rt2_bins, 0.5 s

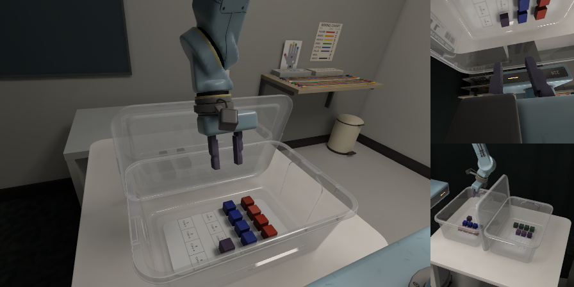R 406 148 211, -33 -1 -94, 3 -100 0, 36. Base. Camera 100 298 441, 79 -37 -49, -39 -92 6

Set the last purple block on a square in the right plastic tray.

0 91 129 45 128 136 129 128 128 128 128
